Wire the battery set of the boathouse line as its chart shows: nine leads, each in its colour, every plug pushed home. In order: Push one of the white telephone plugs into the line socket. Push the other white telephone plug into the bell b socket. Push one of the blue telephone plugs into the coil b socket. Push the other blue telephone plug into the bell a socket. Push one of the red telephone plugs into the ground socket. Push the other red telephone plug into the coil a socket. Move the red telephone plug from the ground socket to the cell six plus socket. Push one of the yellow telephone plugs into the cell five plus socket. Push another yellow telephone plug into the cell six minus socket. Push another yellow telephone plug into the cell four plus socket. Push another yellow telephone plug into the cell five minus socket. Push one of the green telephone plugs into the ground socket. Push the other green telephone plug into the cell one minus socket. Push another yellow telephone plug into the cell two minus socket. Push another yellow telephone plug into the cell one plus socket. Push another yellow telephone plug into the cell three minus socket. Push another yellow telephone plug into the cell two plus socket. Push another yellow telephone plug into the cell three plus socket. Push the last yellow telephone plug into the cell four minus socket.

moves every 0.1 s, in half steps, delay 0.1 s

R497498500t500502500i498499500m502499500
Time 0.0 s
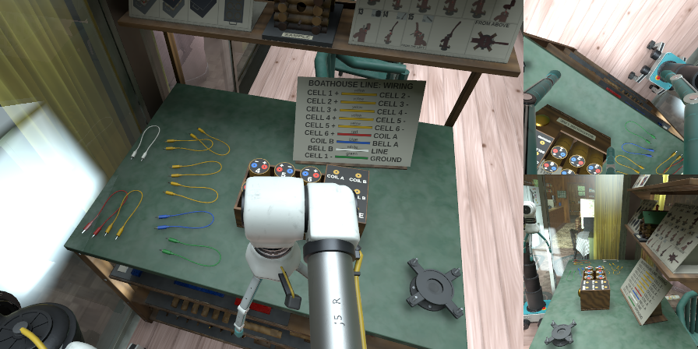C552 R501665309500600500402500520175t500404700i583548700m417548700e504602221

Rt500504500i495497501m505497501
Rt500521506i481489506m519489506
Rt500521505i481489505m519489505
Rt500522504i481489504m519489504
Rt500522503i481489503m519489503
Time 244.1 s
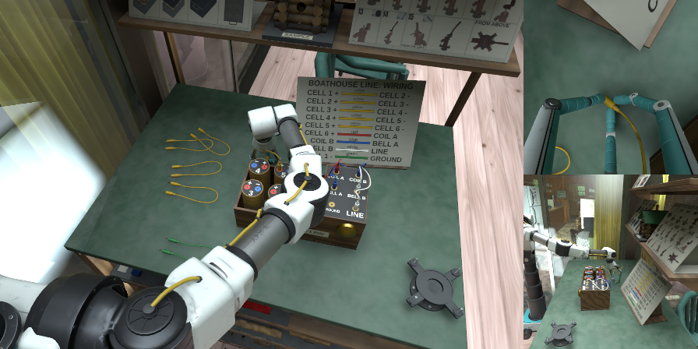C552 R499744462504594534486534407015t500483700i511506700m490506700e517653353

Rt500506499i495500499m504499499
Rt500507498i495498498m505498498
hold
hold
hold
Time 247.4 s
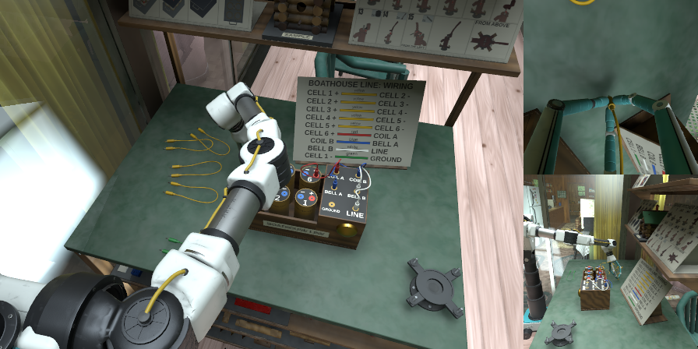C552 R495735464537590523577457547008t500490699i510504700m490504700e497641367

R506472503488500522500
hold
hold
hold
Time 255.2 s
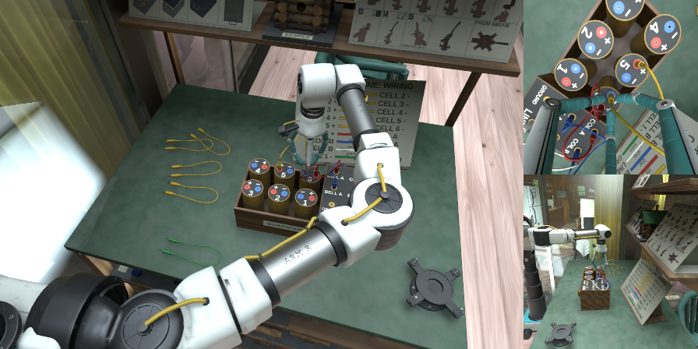C552 R528697415500600500509500600021t500483700i514508700m485509699e543626327

Rt500495500i505503500m496502501
Rt500489500i509506500m491505501
Rt500485500i513508500m487507501
Rm490506500
hold
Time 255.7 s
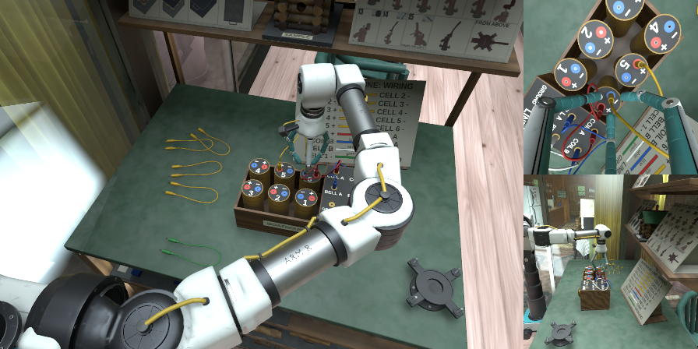C552 R528697415500600500509500600041t500472700i523514700m477513700e543626327

hold
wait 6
R497486497
R497468497501500499500
R496446499
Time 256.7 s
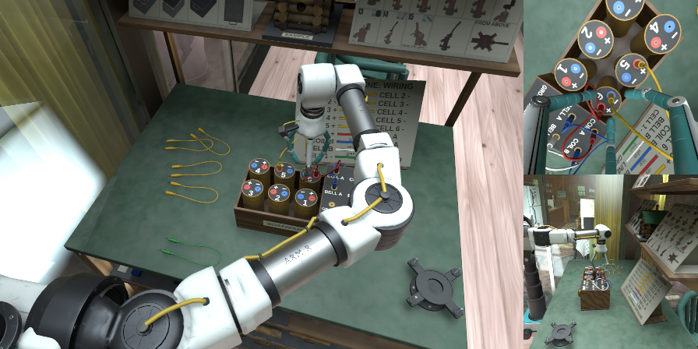C552 R528697414500600500509500600053t500467700i528516700m472517700e543626326

R497432497504500498500
R494424497
R496422496
R496422496501500499500
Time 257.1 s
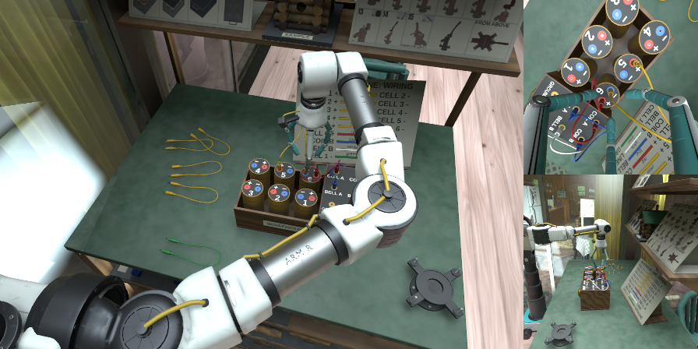C552 R528688415501600502509498600053t500467700i528516700m472517700e543622326

R497424497501500499500
R497424497
R497422497503500497500
R497426497
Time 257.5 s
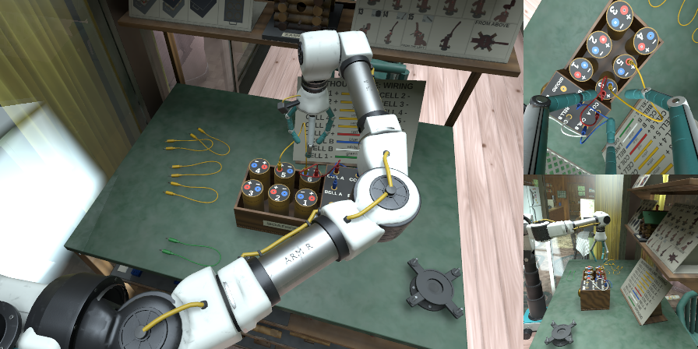C552 R528675414501600503509497600053t500467700i528516700m472517700e543618326

R496432499
R496448499501500499500
hold
hold
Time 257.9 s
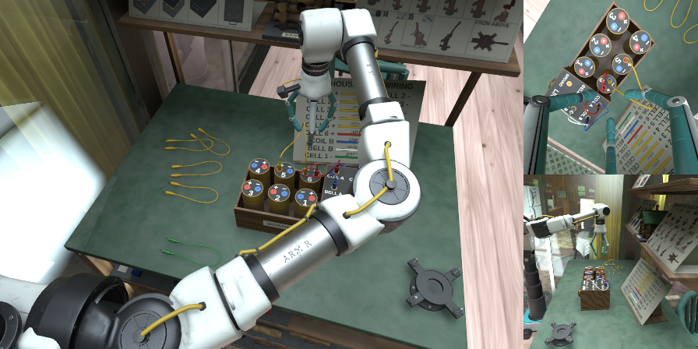C552 R528664414502600504509496600053t500467700i528516700m472517700e542613327

hold
hold
R460506502502516504500t500504500i497498500m503498500
R420514505502532507500t500509500i492495500m508495500e492502515
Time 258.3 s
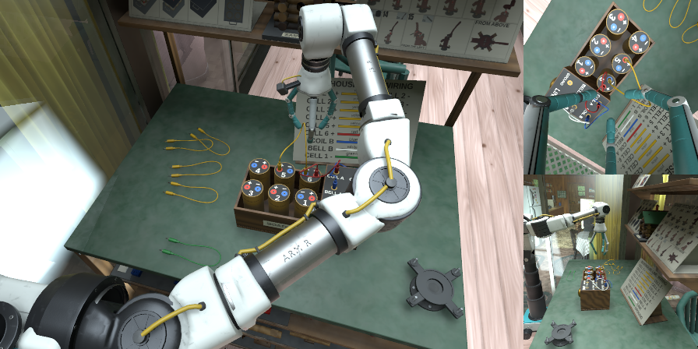C552 R528662415502600504509496600053t500467700i528516700m472516700e541613327

R379524508501546511500t500513500i489494500m511494500
R360530511501554514500t500503499i498499499m502499499
R351532513501558514500t500506498i493496498m507496498
R349532511499560516500t500503500i498498500m503498500
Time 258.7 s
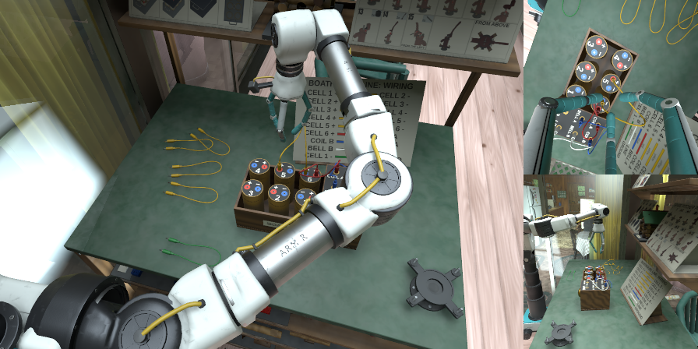C552 R509667416497600505534497594034t500477699i520512699m480512699e540614330

R346530511499562516500i497498501
R349532511498562517500t500499500i500500501
R349532511498562517500t500506498i491495497m508495497e468516544
R349534511495560517500t500502500i498499500m502499500e463512547
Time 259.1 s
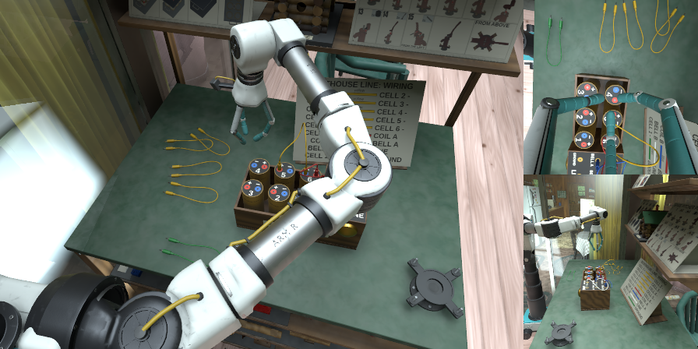C552 R483672419491599506565501576025t500481699i517509700m484509700e535616338

R349538511495560517500t500504499i495497498m505497498e458514549
R352544511492560517500t500498501i503502501m497502501e456522552
R359558509492562517500
R369570510491562519500
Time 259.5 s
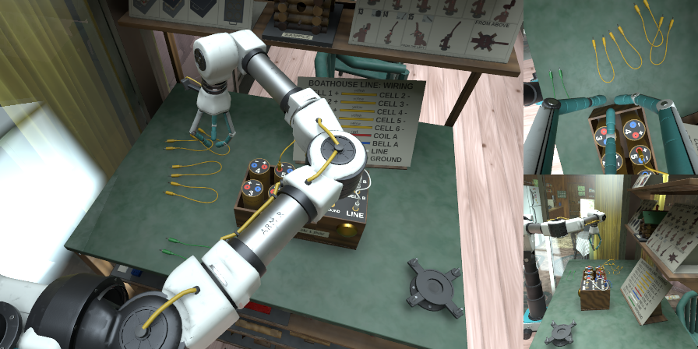C552 R458679421484598507586511550017t500484699i513507698m487507698e527618347

R379590508491562519500m499501501
R389602509489560517500
R394612509489560517500
R397616506487558518500i501500501
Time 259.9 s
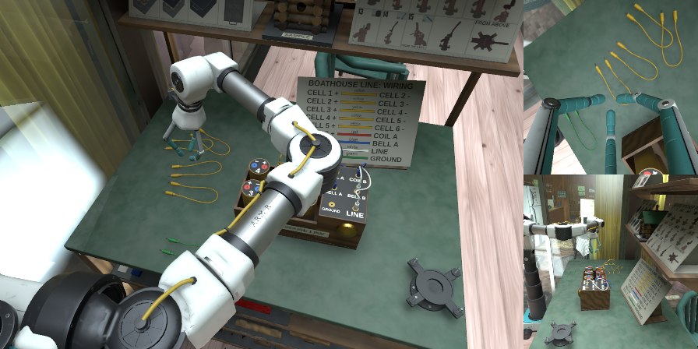C552 R438694423477597508596522516021t500483699i514508699m485509700e519626355

R400620506487558518500
R405620506488554516500
R425628505491542513500e464568516
R449634502495528509500e471570508
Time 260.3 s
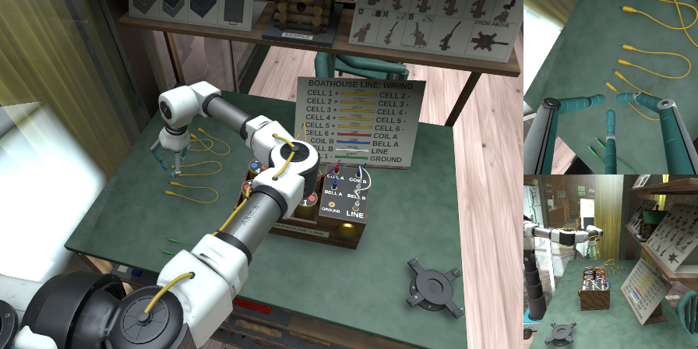C552 R421714425470595509593531482022t500483699i516508700m485509700e511637360

R475622501497516506500
R487600499
R496560499
hold
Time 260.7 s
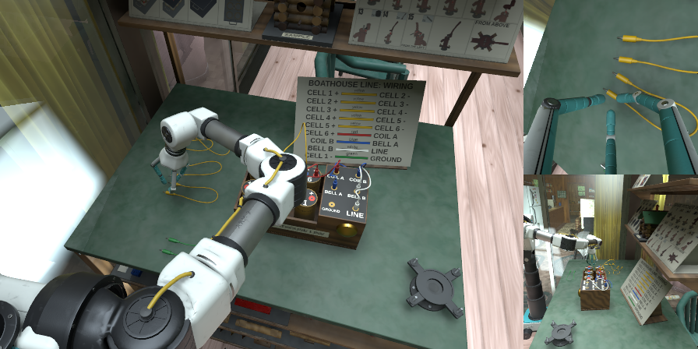C552 R417733425468594509590534473022t500483699i515508700m485509700e506648361

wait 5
R499500499
hold
hold
R487520502
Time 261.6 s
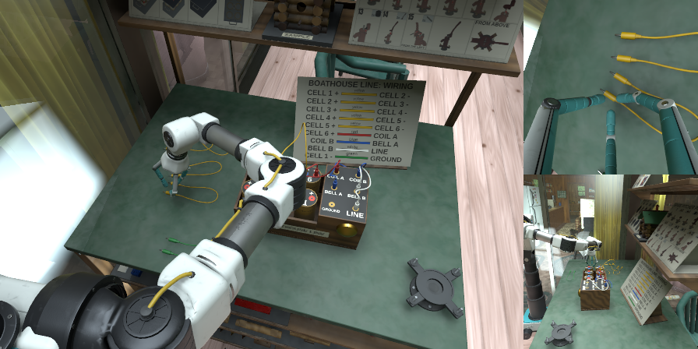C552 R417736425468594510590534473022t500483699i515508700m485509700e506650361

R480540504500498497500
R479546502
R486538503
R494526500
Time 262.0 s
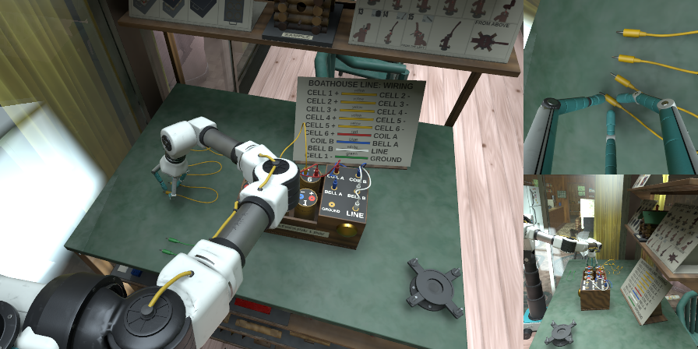C552 R414741426468594509591533473022t500483699i515508700m485509700e503652362

R497520497
R497512497
R496506499
R493506499500500500500
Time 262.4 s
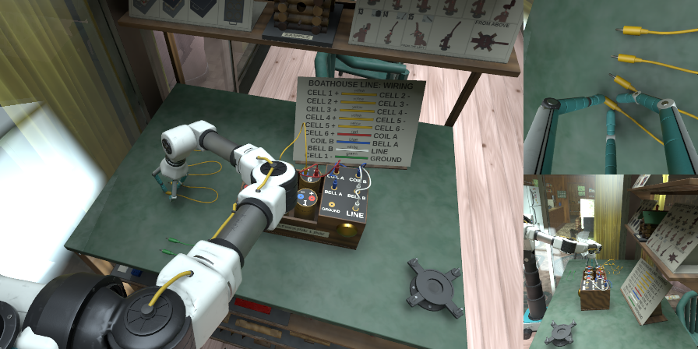C552 R414744426468594510591533474022t500483699i515508700m485509699e502654362

R492506500
Ri500501500m499500500
hold
hold
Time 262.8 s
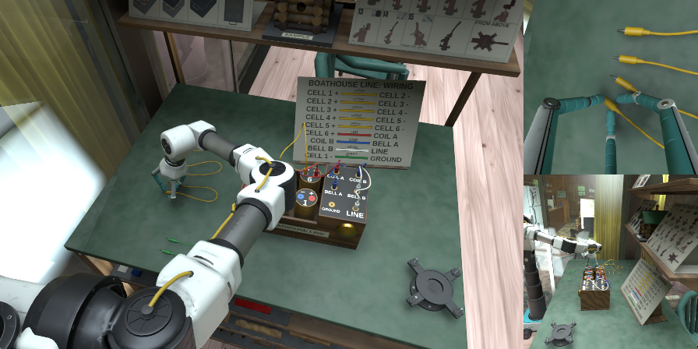C552 R413744426468594510591533474021t500483699i515508699m486509699e501655362

Rt500499501
hold
hold
Rm499500501
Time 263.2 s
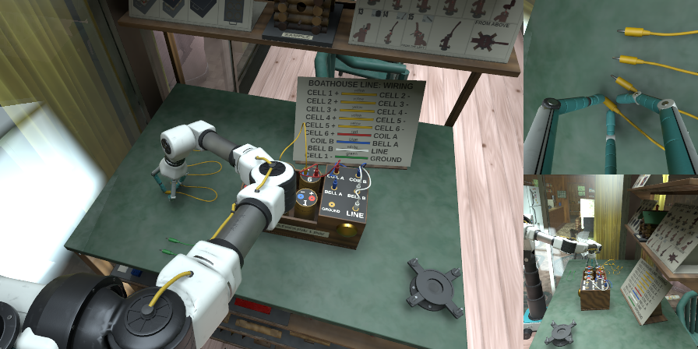C552 R413744427468594510591533474022t500482700i514508699m485508699e501655362

hold
Ri497498501m503498501
Rm504498501
Ri497498501
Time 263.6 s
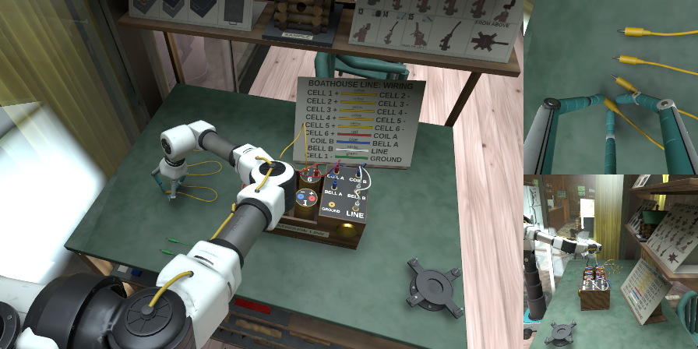C552 R413744427468594510591533474019t500482700i513507700m487507700e501655362

Ri496498501m505499501
Ri495498500m506499500
Ri495498499m506499499
hold
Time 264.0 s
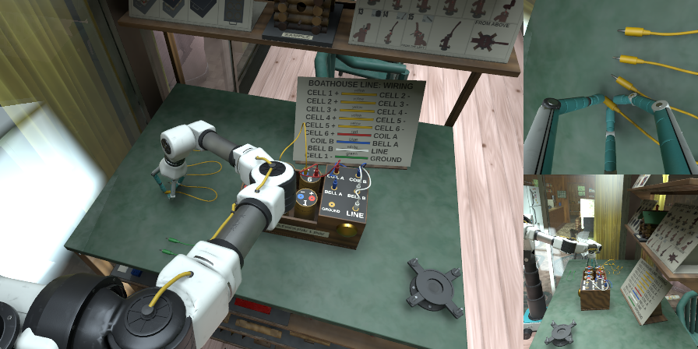C552 R413744426468594510590533474015t500482700i510505701m490505701e501655362

hold
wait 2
Rt500505499i500502499
Rt500508499i501503499
Rt500508498i501504499
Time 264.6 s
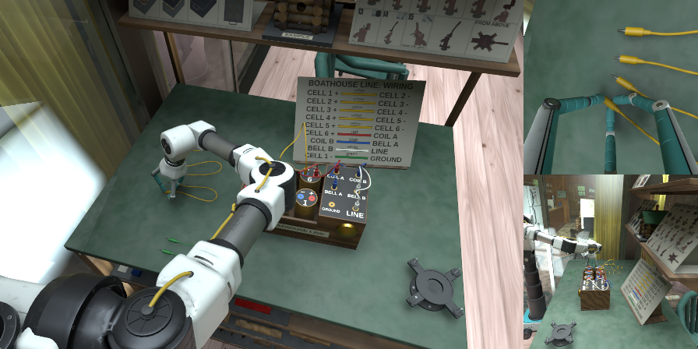C552 R413744426468594510590533474014t500483700i511506700m490505700e501655362

Rt500507498i499503499
Ri497500499
Ri494497499m503499499
hold
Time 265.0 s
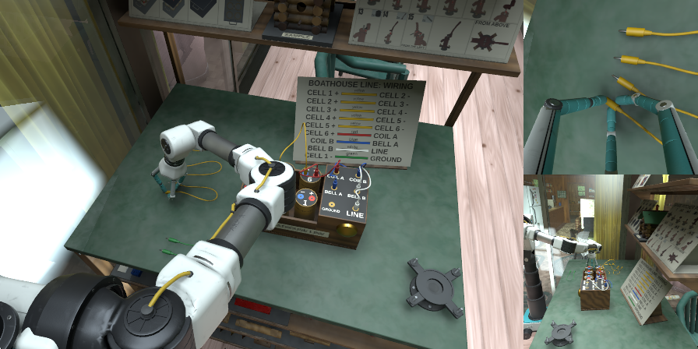C552 R413744426468594510590534474014t500486699i512508699m491507700e501655362

hold
Rt500498501i498497500
Rt500497501i498495499
Rt500497501i497493499m503499499
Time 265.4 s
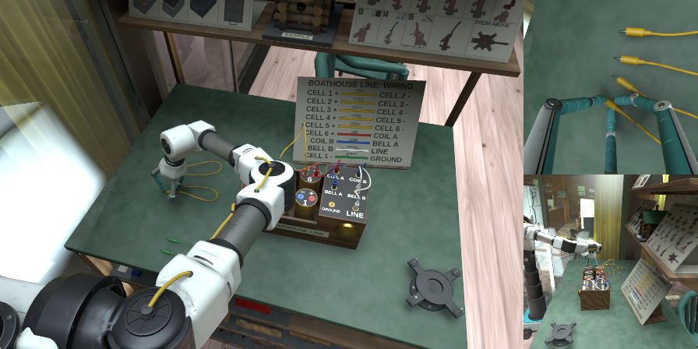C552 R413744427468594510590534474014t500484700i511507700m490506700e501655362

Ri495493499
Rt500501500i494495498m502500499
Rt500502500i493498498
R491494498504490487500t500505499m506497498
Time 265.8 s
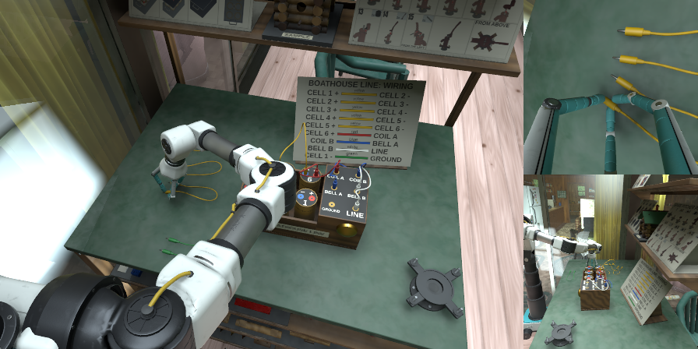C552 R413744427468594510590534474014t500483700i510503700m490505700e501655362

R483478498510474463500t500508497i489496496m511494496
R473466500514458440500
R466464502516448426500i489495496
R468472503512446422500t500503499i489495495m511496496
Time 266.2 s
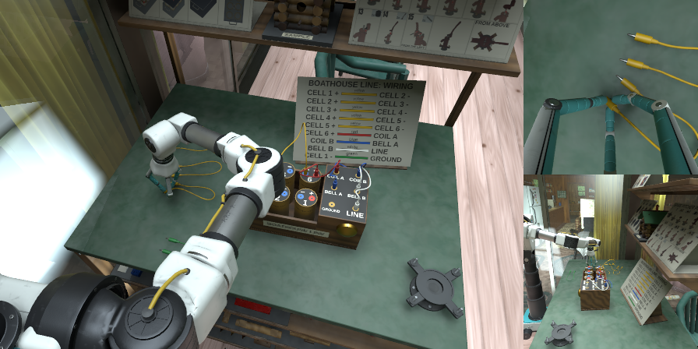C552 R412742427486598511598515490010t500487698i510503700m490504700e494649367

R469484501508446420500i489495496m511497496
R470494503501446419500t500503500i490496496
R472500501496448418500
R477504501494458432500
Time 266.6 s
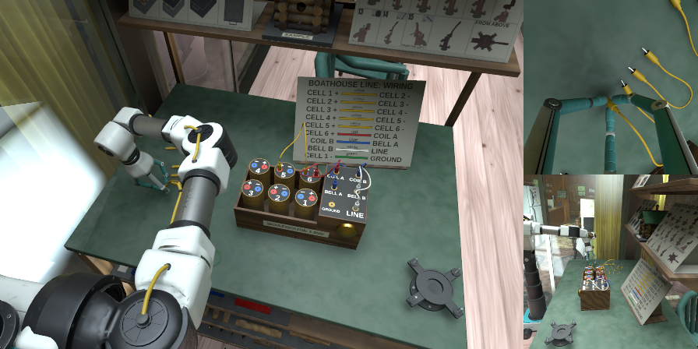C552 R410739428526595517593471521010t500487699i509503700m490504700e468638375

R484506499497474456500
R490508496
R488508495i489497496m512498496
R484504491
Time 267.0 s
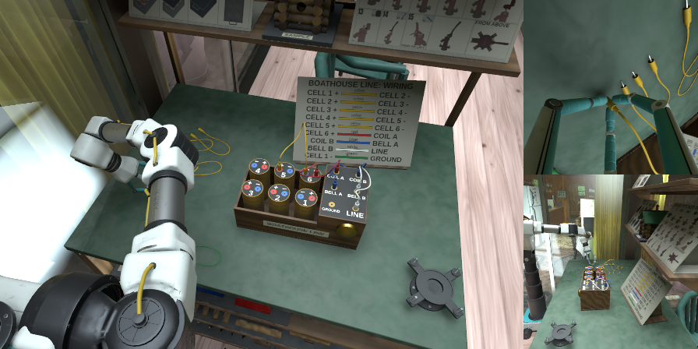C552 R408740428546586520579450535010t500487699i510503700m491505700e447639375

R478504488
R477502487t500501499
R475504488i488496496
R480498490
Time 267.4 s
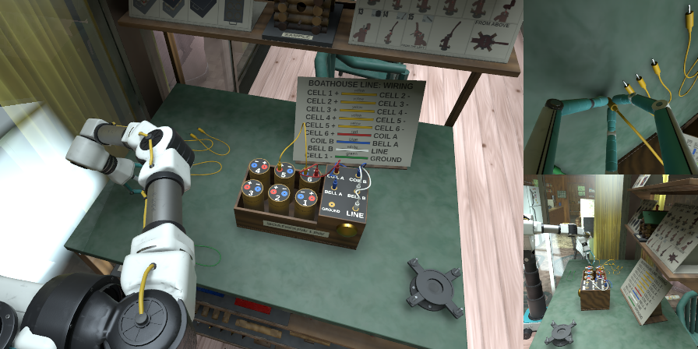C552 R405740427546586521579449535009t500488698i510503700m492506699e444640375

R485492492i488498496m511496496
R494476495497500506500t500499501i489499497m509496497
R501460499492500517500i491500497m508496497
R509452502487500526500i490500497
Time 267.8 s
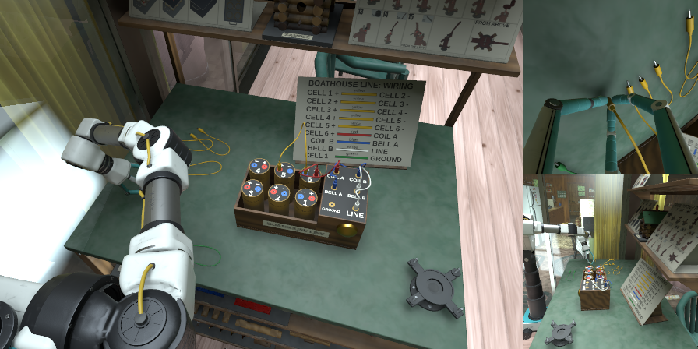C552 R403739426545587520580451535009t500487699i509503699m492506699e443639374

R513454504487500532500i490499497m510497497
R511466502489500527500
R507478501
hold
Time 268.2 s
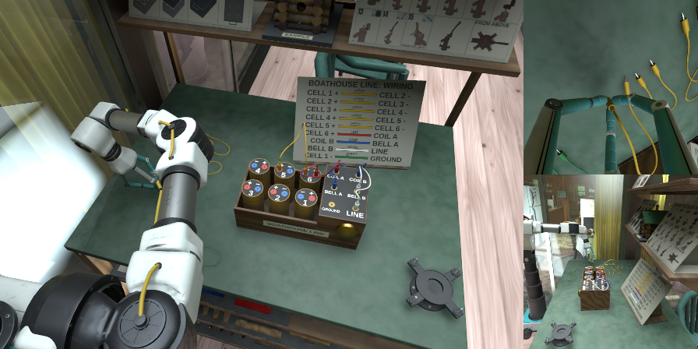C552 R404732426530594514586467538009t500487699i509503699m491505700e456635376

hold
hold
Ri490499497m511497496
hold
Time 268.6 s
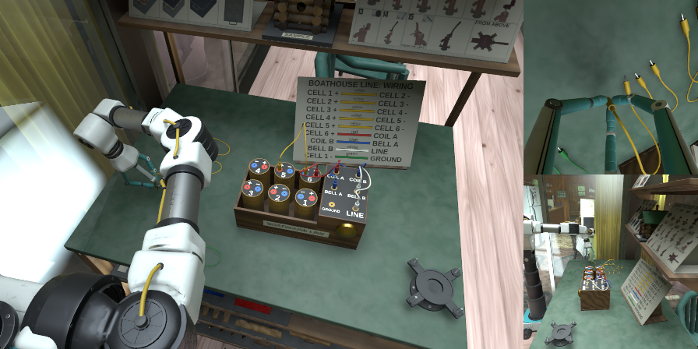C552 R404731426529595513587469538009t500487699i509503699m491505700e458635376

Ri489499497
R499498499500502500500
R499492499501506501500
R499482501503514506500
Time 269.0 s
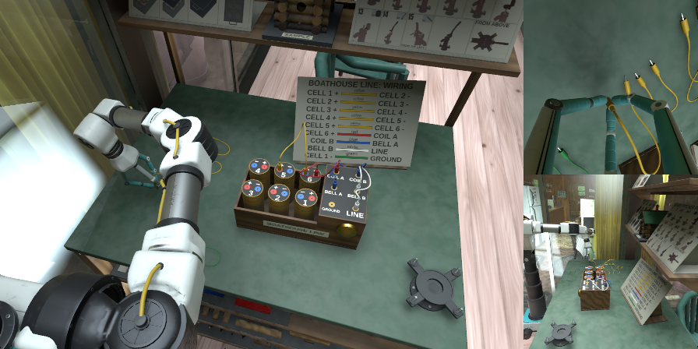C552 R404731426529595513587469538009t500487699i508503700m491505699e458635376

R500470503505524507500t500501499i489498496
R502458504508534510500m512497496
R503446506509544511500
R505434507511554515500i489499496
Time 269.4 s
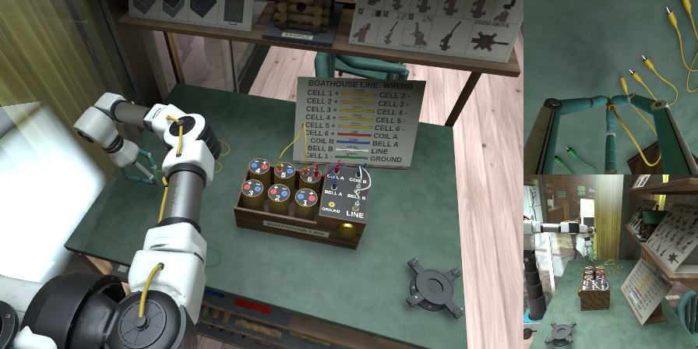C552 R405727427526596512593472524009t500487698i508503699m491505699e460633376

R506422508512566516500
R508410510512576519500
R506398511512586519500
R509386514511596521500
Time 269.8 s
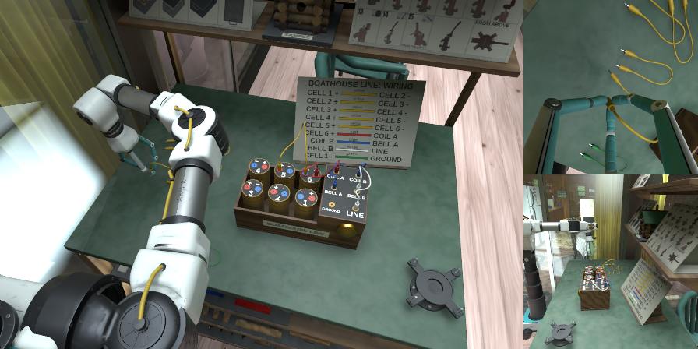C552 R405714428520597509597481486009t500487698i508503699m491505699e465628376

R509382514510602522500
R511380515508604521500
R513384512507606520500
R518388513504606517500
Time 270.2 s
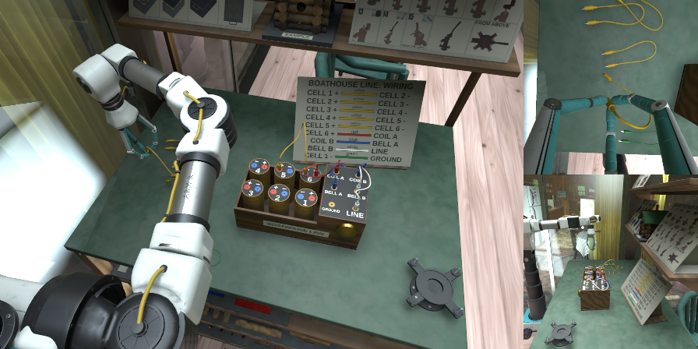C552 R407695431512599505575494434009t500487698i508503699m491505699e470620375

R527398511502608515500
R536410511502606513500
R550422510502608510500
R560432509500608508500
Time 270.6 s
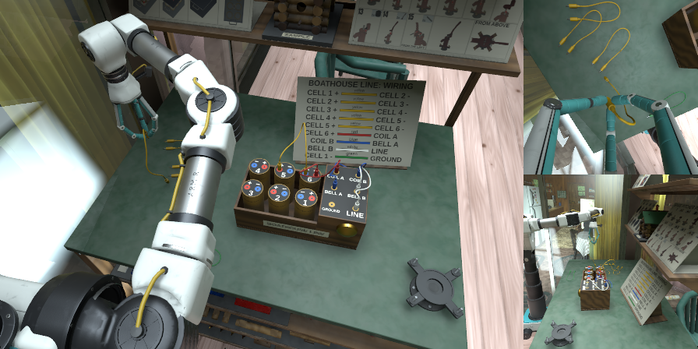C552 R412678433505600502523501403009t500487698i508503699m491505699e475613374

R571444508499608507500
R582456508500608506500
R592472506500606503500
R598484505499604501500
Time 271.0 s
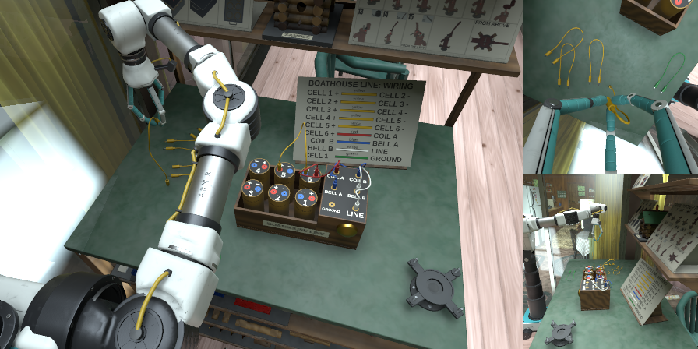C552 R424669434501600500461500408009t500487698i508503699m491505699e483609371

R598496503500596500500
R594504504499588499500
R584510500499578499500
R572510501499568499500
